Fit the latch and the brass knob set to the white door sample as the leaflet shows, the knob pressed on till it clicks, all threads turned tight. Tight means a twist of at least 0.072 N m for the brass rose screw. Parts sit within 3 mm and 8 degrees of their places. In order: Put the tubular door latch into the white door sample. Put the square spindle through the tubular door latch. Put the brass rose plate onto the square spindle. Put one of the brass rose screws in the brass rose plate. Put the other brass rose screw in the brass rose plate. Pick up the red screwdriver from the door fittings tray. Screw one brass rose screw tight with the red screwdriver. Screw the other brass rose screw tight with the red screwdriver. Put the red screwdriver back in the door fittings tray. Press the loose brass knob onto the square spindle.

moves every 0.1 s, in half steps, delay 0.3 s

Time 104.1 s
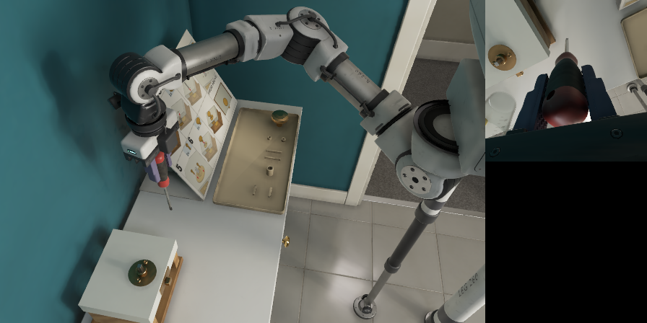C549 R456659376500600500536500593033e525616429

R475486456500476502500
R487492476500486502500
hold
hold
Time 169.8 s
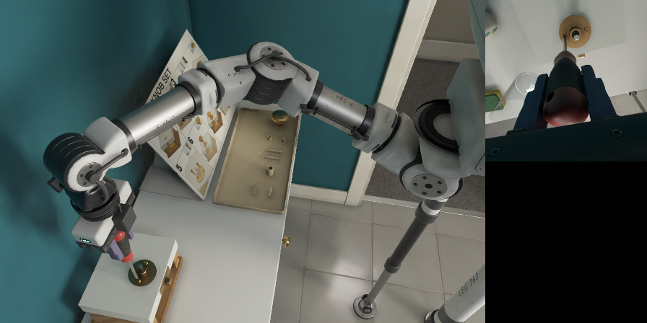C549 R445665341504600499534499594033e510615401

R498504500500614500500e502506512
R496504501500614500500
R496504501500614498500
R498504500500606500500
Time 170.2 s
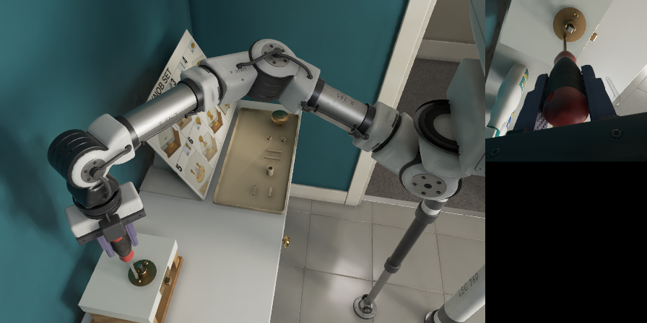C549 R445665340502600496591500541033e511615403

R498504500502568500500
R498504500500528500500
hold
hold
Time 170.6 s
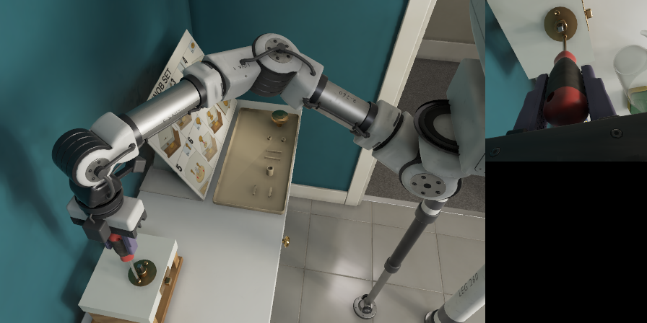C549 R445665340499600496593499464033e512612404

R500496500500494500500
R500488500502482500500
R500486500502446502500
R502492500500410502500
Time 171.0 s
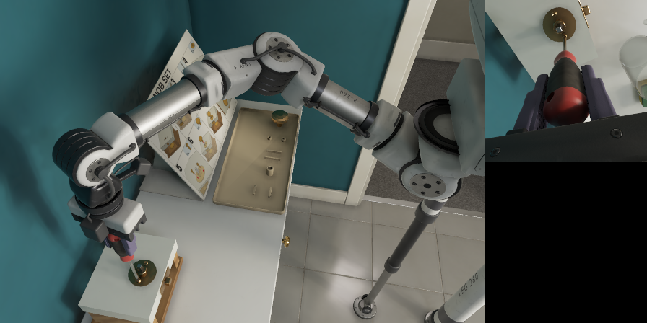C549 R445665340499600495592499462033e512612404

R500500502500392502500
R500502502502388500500
R500500500502388502500
R502498500500388502500
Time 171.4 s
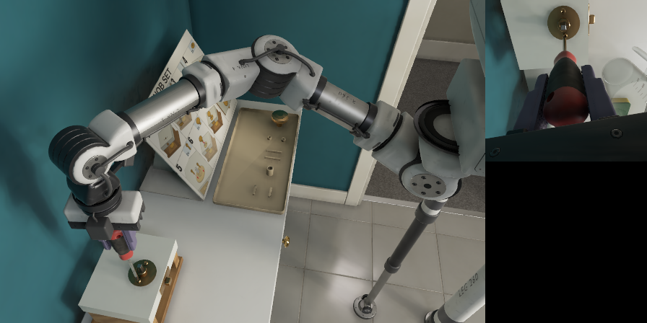C549 R445663340501600496600499506033e511613403

R500500502500388502500
R500500500502388502500
R500500500502388502500
R500500500502388500500
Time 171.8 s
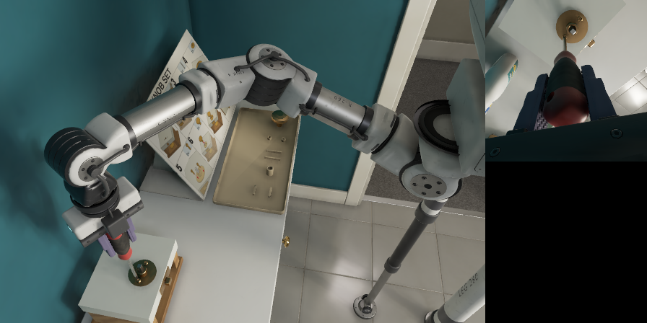C549 R445663341503600498566500575033e510617403

R500500502500388500500
R500500502500386502500
R498500502500386502500
R498500500502388502500
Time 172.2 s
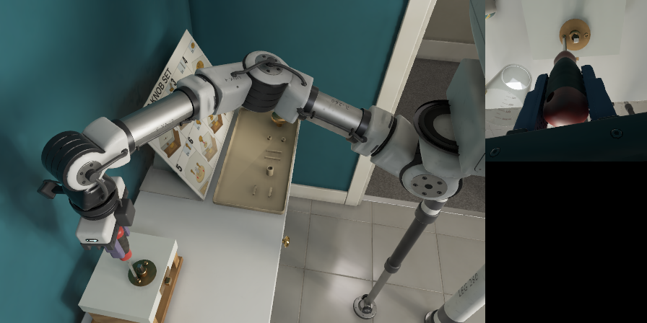C549 R445663341503600501493499600033e508620401

R500500500502388500500
R500500500500388500500
R500500500500386500500
R498500500500386502500
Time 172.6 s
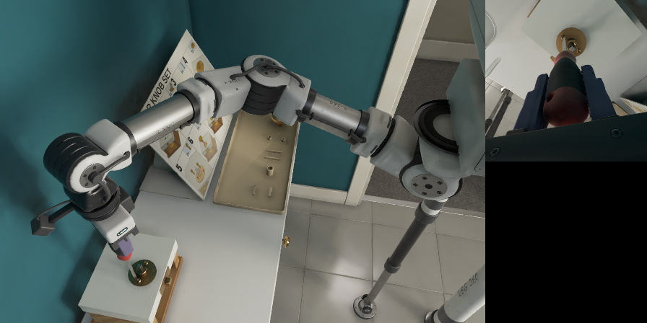C549 R445664341501600503424498565033e507622402

R498500500502388502500
R500500500502388502500
R500500500502388502500
R500500500500388500500
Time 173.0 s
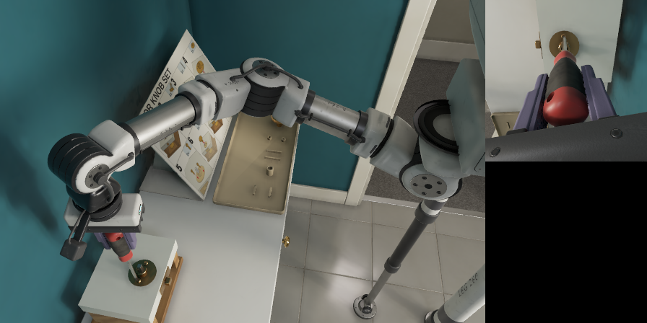C549 R445663341498600503401498490033e507624403

R500500498500388500500
R500502498500394500500
R500506498502430500500
R500512500500480500500
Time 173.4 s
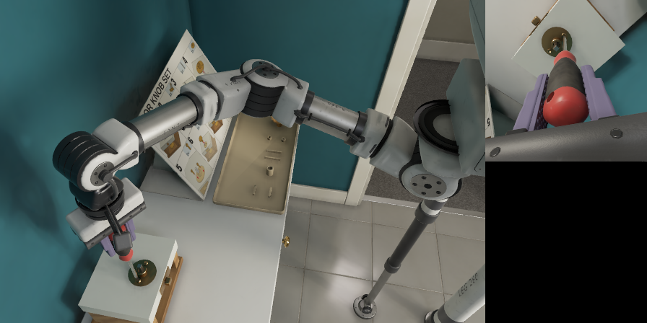C549 R445664341496600501437498422033e507626404

R500510500500540500500
R500504500500586500500e499498496
R500504500500610498500
R500504500498614498500
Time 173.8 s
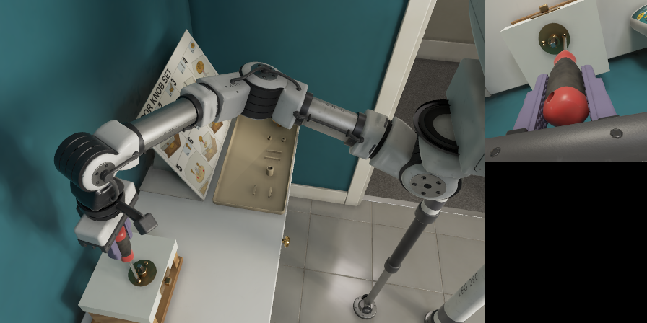C549 R445665341496600500469498405033e507628405

R500504500498614500500
R500504500498614500500
R500504500498614500500
R500504500498614500500
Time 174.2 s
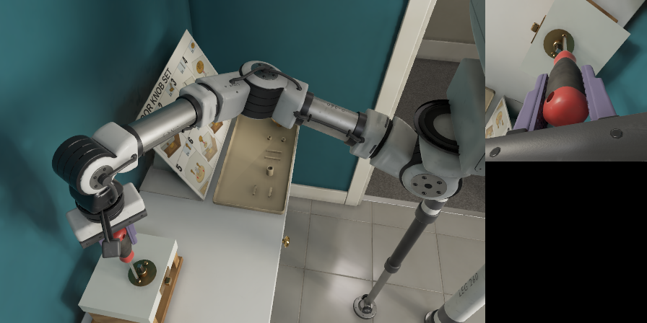C549 R445665341497600502412499452033e507627404

R500504500498614500500
R498504498498614500500
R498504498498614500500
R498504498500614500500
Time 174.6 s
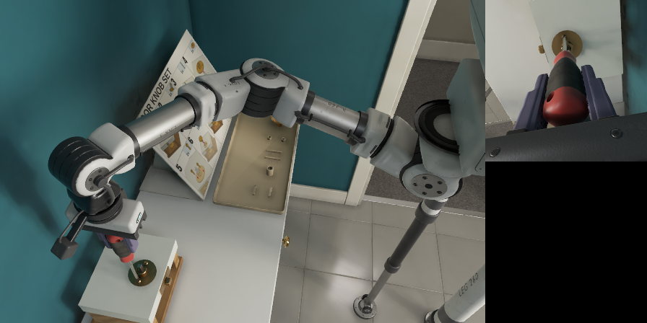C549 R445665341500600504405499530033e507625402

R498504498500614500500e502498502
R498504498500614502500
R498504500500614502500
R498504500500616502500
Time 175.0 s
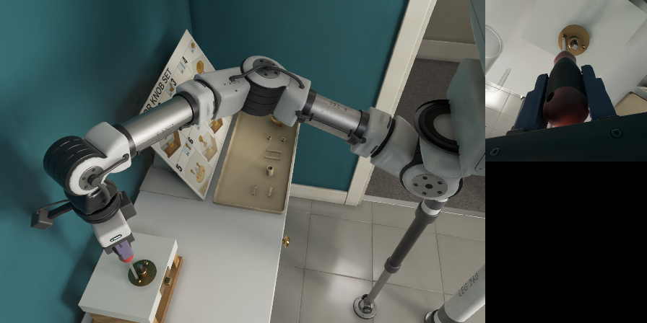C549 R445665341504600502455499589033e507623401

R498504500500616500500
R498504500500614500500
R498504500500614500500
R498504500500614500500
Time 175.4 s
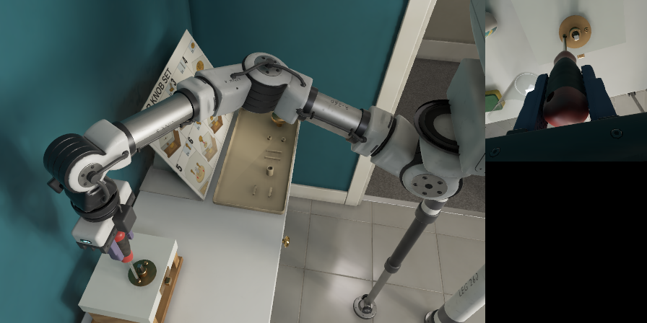C549 R445665341504600499534499594033e508621402

R498504500500614500500
R498504500500614500500
R496504501500614500500
R496504501500608498500
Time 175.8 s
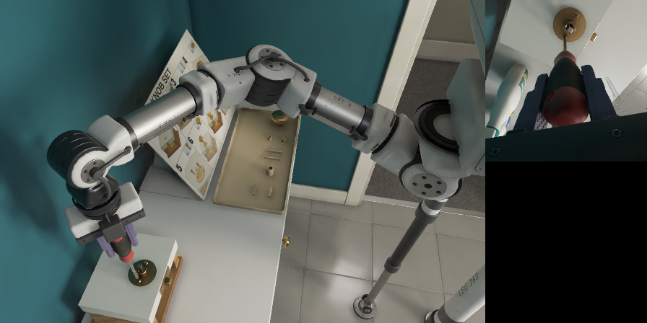C549 R445665340503600496591499541033e509618403

R498504500500570500500
R500504500500528500500
hold
R498504502500500500500
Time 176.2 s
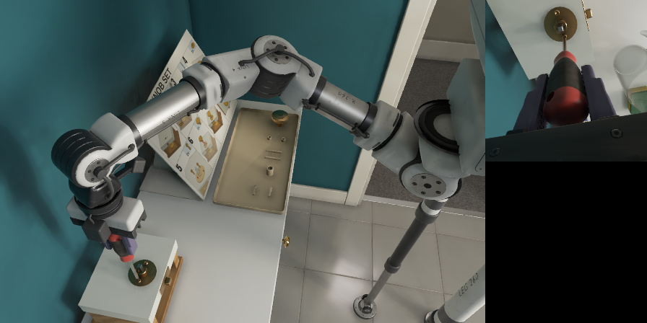C549 R445665340500600496594499466033e511614404

R498502502
R498494502500494500500
R500488500502482500500
R500488500502446502500
R502494500502410502500
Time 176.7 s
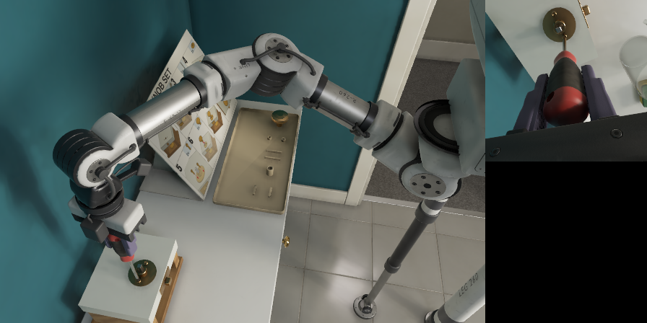C549 R445665340499600495592499461033e512613404

R500500502500392502500
R500500500500388500500
R500500502502388500500
R502500500502388502500
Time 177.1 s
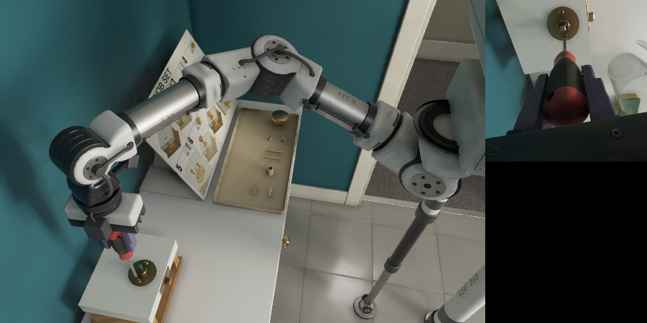C549 R445663341501600497600499505033e511615403

R502500500500388502500
R500500500500386502500
R500500502500386500500
R500500502502388502500
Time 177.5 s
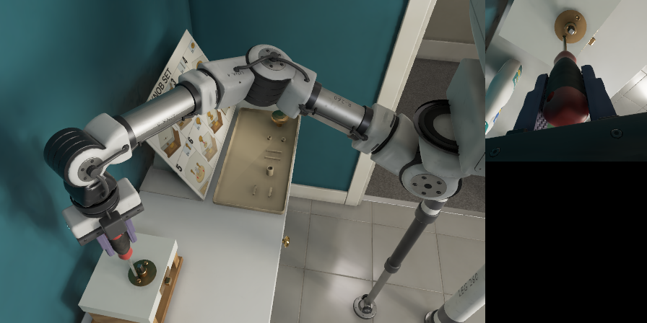C549 R445664341503600498574499568033e509618402

R500500502502388502500
R498500500500388502500
R498500500500388500500
R498500500500388500500
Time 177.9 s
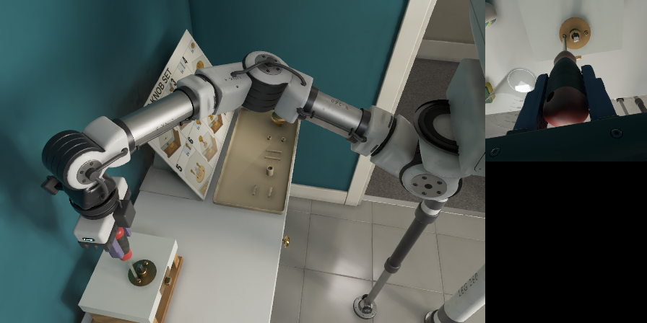C549 R445664341503600501503499600033e508620402

R500500500502386502500
R500500500502386502500
R500500500500388502500
R498500500500388500500
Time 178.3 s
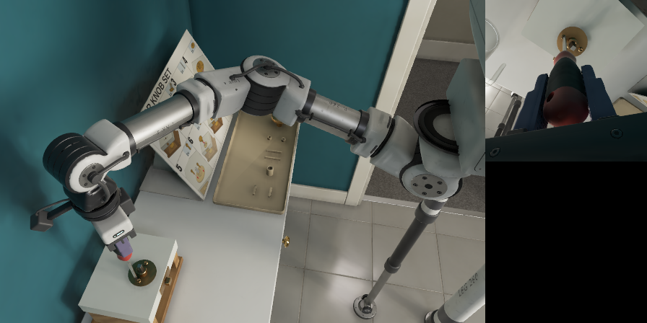C549 R445664341502600503431499572033e507623402

R498500500500388500500
R500500500502386502500
R500500500502388502500
R500500498502388500500
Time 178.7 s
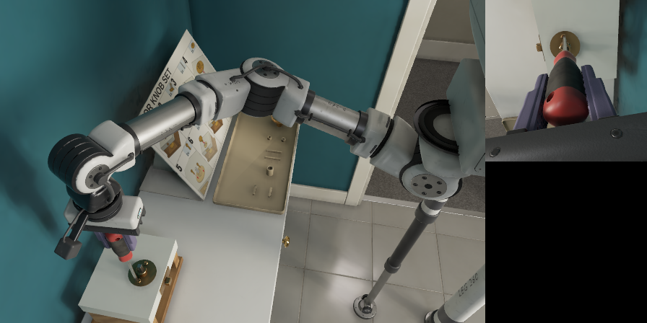C549 R445664341498600503400498500033e507625403

R500500498500388500500
R500500498500394502500e503498507
R500506500500430502500
R500510500500480500500
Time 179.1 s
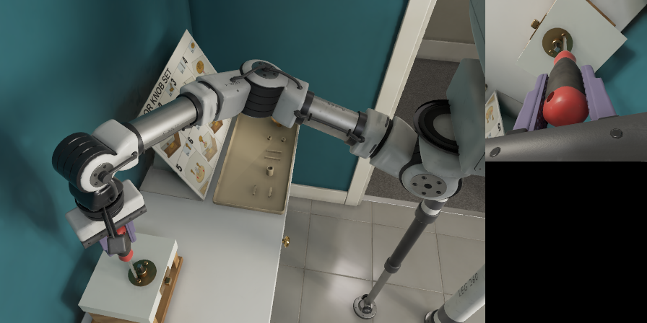C549 R445664341496600502430499429033e507626404

R500510502500540498500
R500506500500586500500
R500504500500610500500
R500504500500614498500
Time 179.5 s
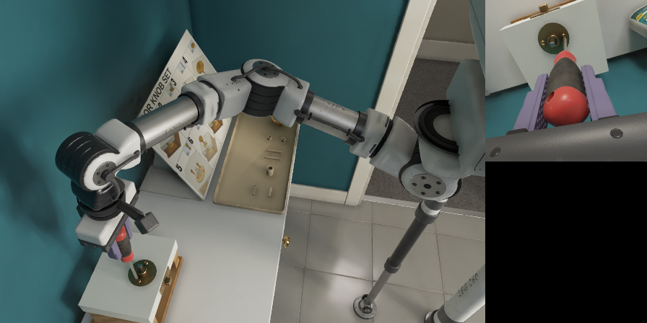C549 R445665341496600500472499404033e507627405

R500504500498614498500
R500504500498616500500
R500504500498616500500
R500504500498616500500
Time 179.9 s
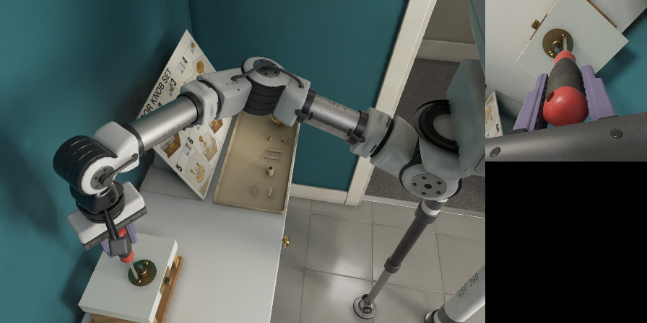C549 R445665341497600502418499443033e507625404

R500504498500614500500
R500504498500616500500
R498504498498616500500
R498504500498616500500
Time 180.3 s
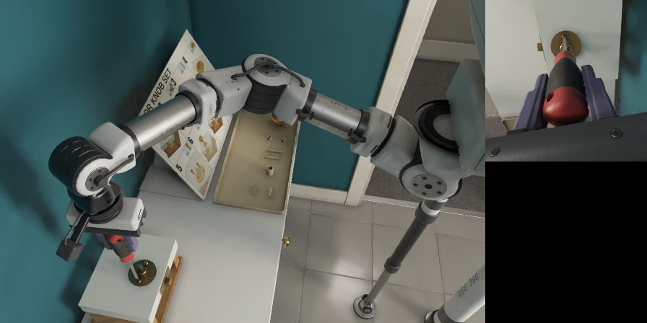C549 R445665341500600503402499520033e508622402

R498504500498614500500
R498504498500614502500
R498504498500616502500e503492504
R498504498500616500500
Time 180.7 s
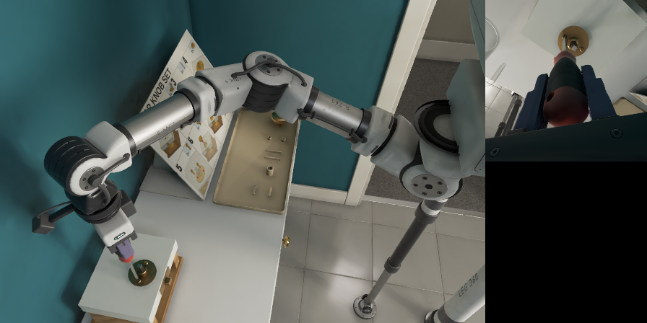C549 R445665341503600502446500584033e508620401

R498504500500616500500
R498504500500616500500
R498504500500616500500
R498504500500614500500e507488507
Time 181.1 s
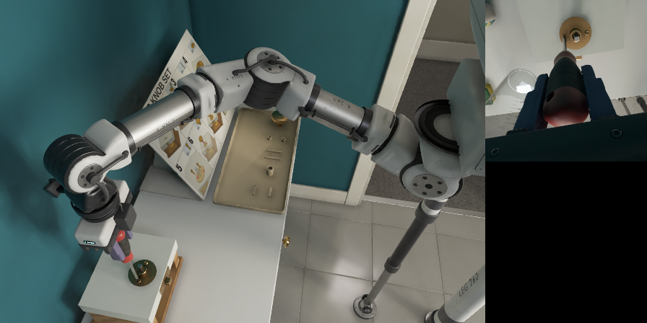C549 R445665341504600500524499597033e509618402

R498504500500614500500e502504510
R498504500500614500500e500510512
R496504501500614498500
R496504501500608498500
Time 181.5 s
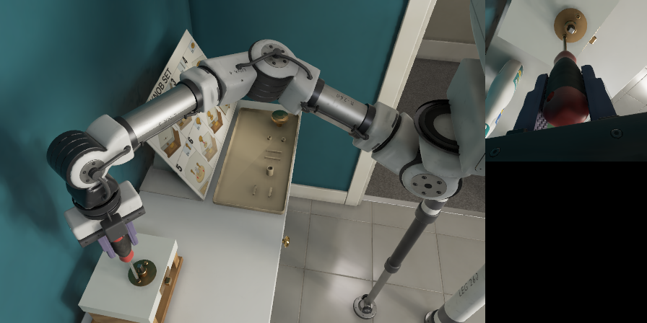C549 R445665341503600496587499550033e510615403

R498504500500570500500
R500504500502528500500
hold
hold
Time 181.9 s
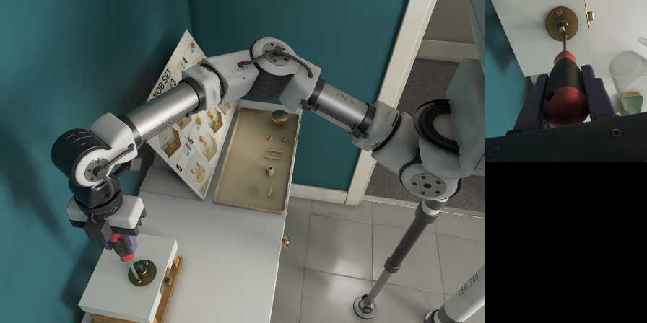C549 R445665341500600495596499474033e511614404

R500494502500494500500
R500488502500482500500
R500488502500448502500
R500494498502412502500
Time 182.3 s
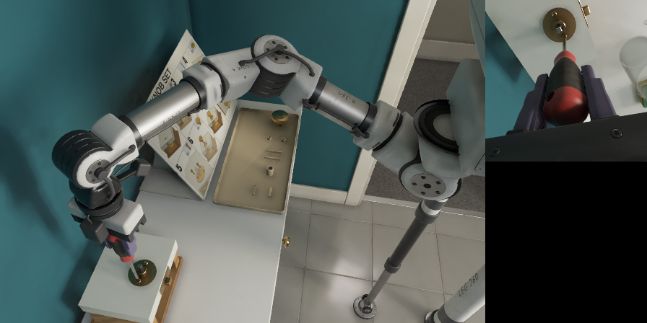C549 R445665340500600496592499462033e511613404

R500498500502392502500
R500500500502388500500
R502500502500386500500
R502500500500386502500
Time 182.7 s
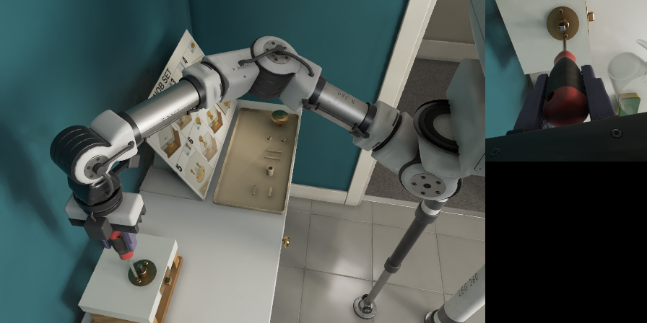C549 R445664341501600496600499505033e510616403

R500500500500388502500
R500500500502388502500
R500500500500388502500
R500500502500388502500
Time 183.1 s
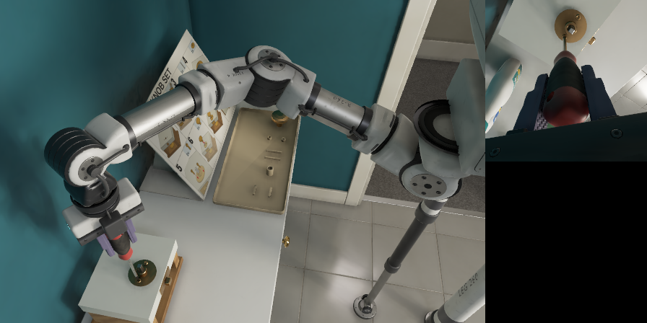C549 R445664341503600498573499568033e509618403

R500500502502388502500
R500500502502386502500
R500500500502386500500
R498500500500388500500
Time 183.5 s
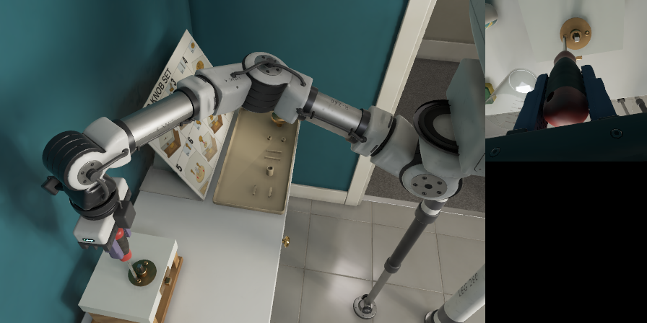C549 R445664341503600500503499600033e508621402

R498500500500388500500
R498500502500388502500
R500500500502386502500
R500500500502386502500
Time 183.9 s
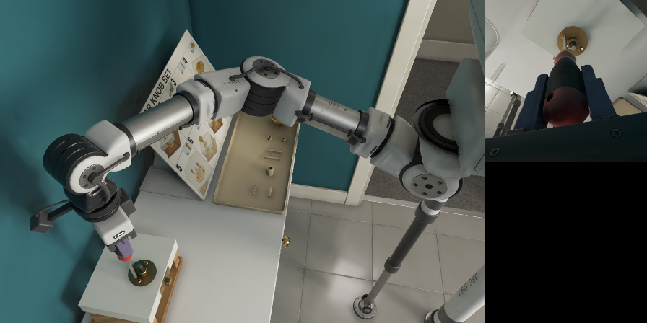C549 R445664341502600503430499572033e507623401

R500500500502388500500
R498500500500388500500
R498500500500388500500
R500500498500388502500
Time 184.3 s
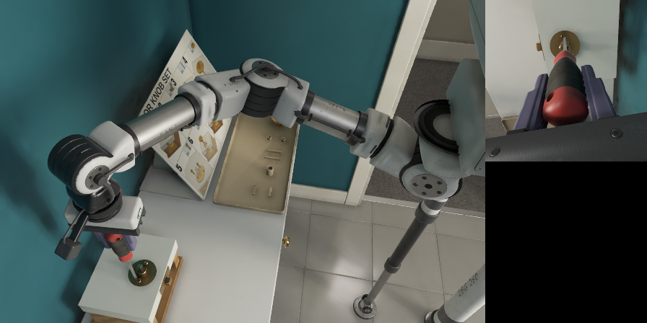C549 R445664341498600504400498500033e507625403

R500500498502388502500
R500502498502394502500e503494506
R500506500500430500500
R500510500500480500500
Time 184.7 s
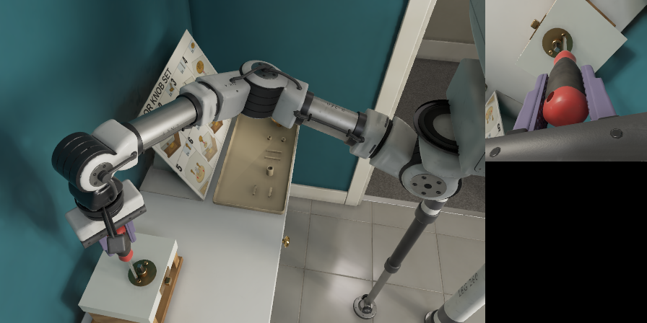C549 R444664341496600501430498429033e507627404

R500510500500540498500
R500506500500586498500
R500504500498610500500
R500504500498614500500
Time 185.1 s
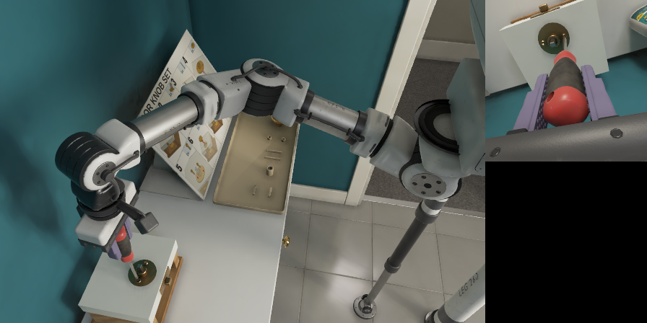C549 R445665341496600500469499405033e507626405

R500504500498616500500
R500504500498616500500
R500504498500616500500
R500504498498616500500
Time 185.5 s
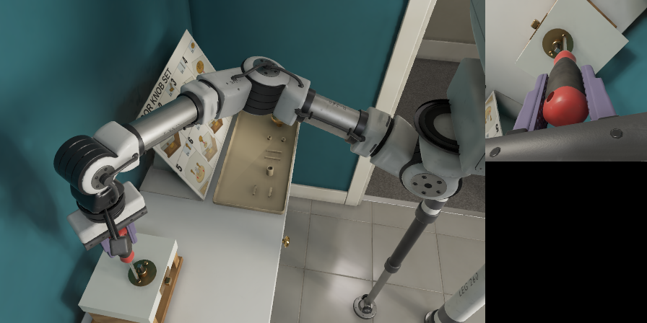C549 R445665341497600502413499451033e507624404

R500504498498616500500
R498504500498616500500
R498504498498616500500
R498504498498616500500
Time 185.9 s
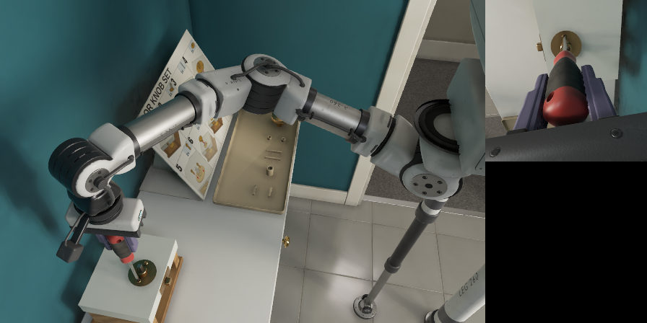C549 R445665341500600504402499520033e508622402

R498504498500616502500e502498502
R498504498500616502500
R498504500500616500500
R498504500498616500500
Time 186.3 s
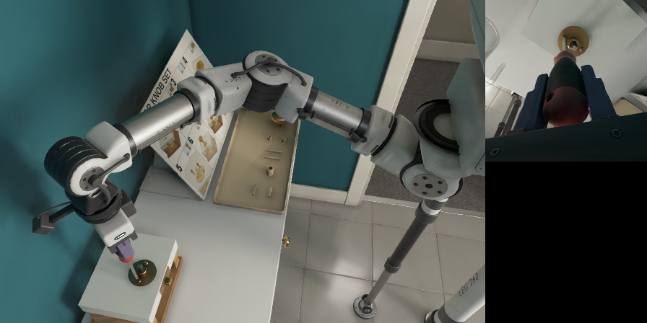C549 R445665341503600502455500589033e508620401

R498504500500616500500
R498504498500616500500
R498504498500616500500
R498504500500616500500
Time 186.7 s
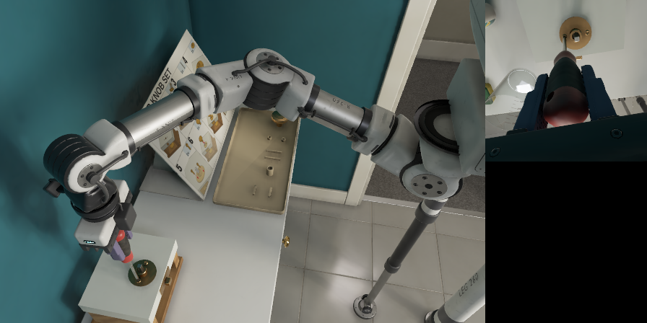C549 R445665341504600499523500597033e509619402

R498504500500614500500e503496507
R498504500500614500500e498514511
R496504501500616498500
R496504501500608498500
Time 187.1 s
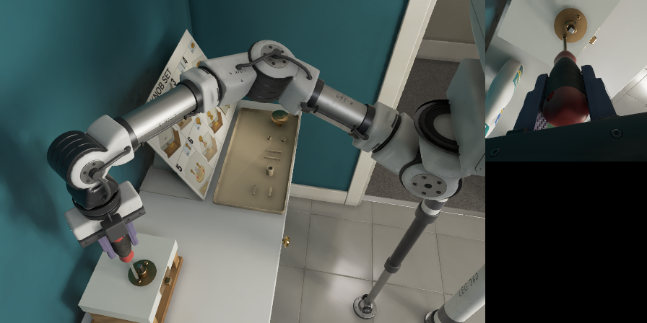C549 R445665340503600496587499550033e510615403

R498504500500570500500
hold
R498504502500506500500
hold
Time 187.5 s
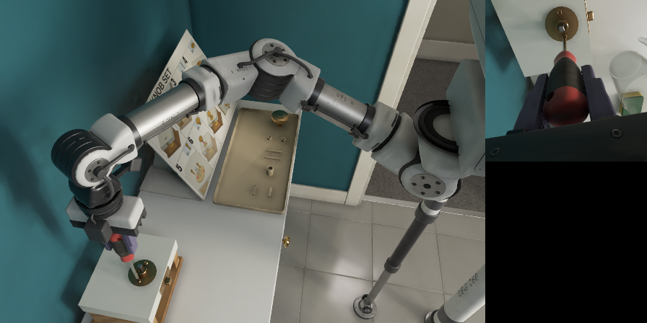C549 R445665340500600495596499474033e511615404

hold
R500494500502494500500
R500488500502482500500
R500488500502448502500
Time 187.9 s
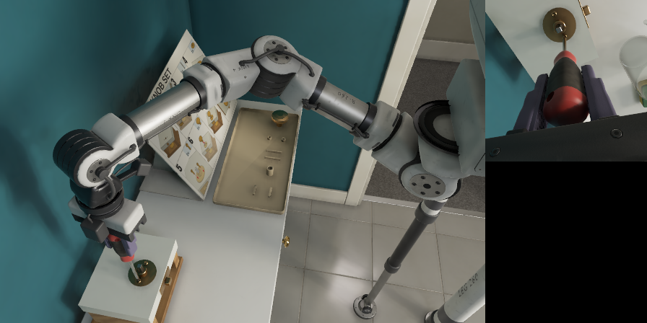C549 R445665341499600495592499462033e512614404

R502494500500412502500
R502498500500392502500
R500500500502388500500
R500500502502386502500
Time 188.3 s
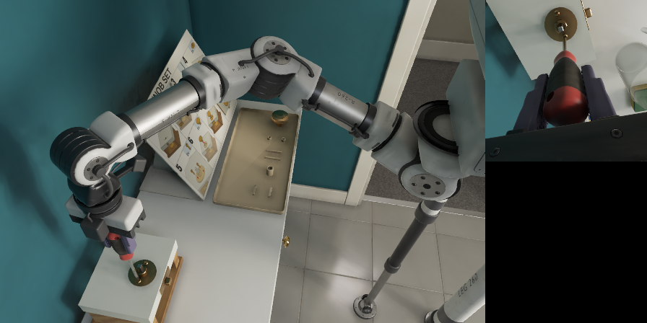C549 R445664341500600496597499477033e511614404

R500500502500386502500
R500500502500388502500
R500500500502388500500
R500500500502388502500
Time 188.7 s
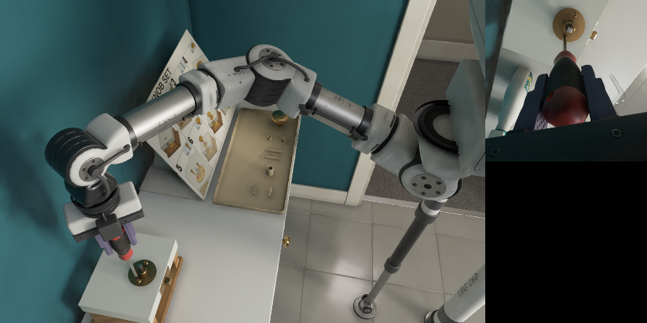C549 R445664341503600497585499552033e509618403

R500500500500388502500
R500500502500388502500
R500500502502386500500
R500500500502386502500
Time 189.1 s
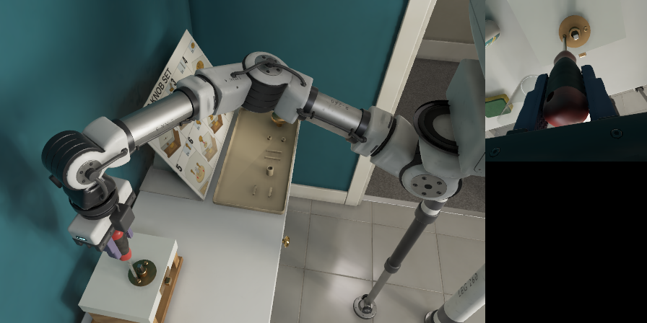C549 R445664341503600501513499599033e508621402

R498500500500388502500
R498500500500388500500
R500500500502388500500
R500500500502386502500
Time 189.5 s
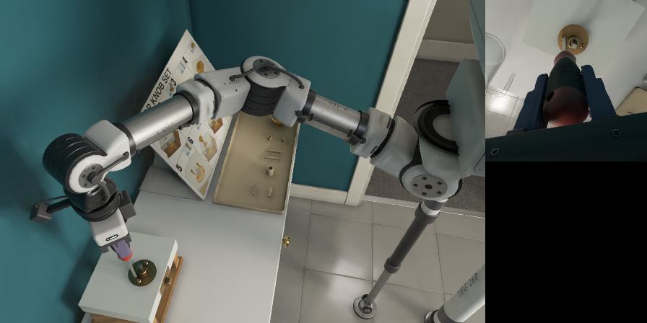C549 R445664341502600503446499584033e507623401

R500500500500386502500
R498500500500388500500
R498500500502388500500
R500500500502388500500
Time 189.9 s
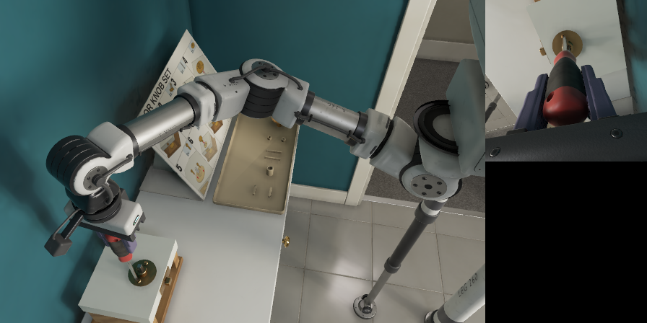C549 R445664341499600504402498520033e507625402

R500500498500388502500
R500500500500388502500e504494509
R500502500500394502500
R500506500500430500500
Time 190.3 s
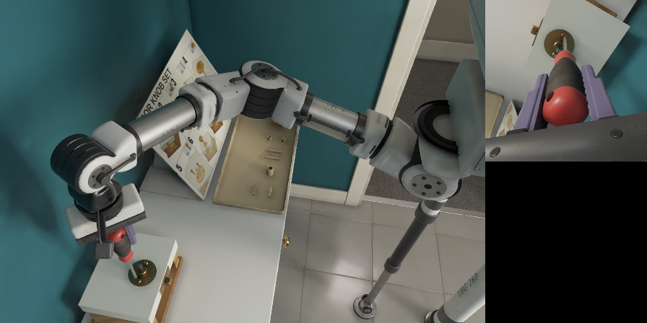C549 R445664341497600502417499444033e507627403

R500512498500480500500
R500510500500540500500
R500504500500586500500
R500504500498610498500
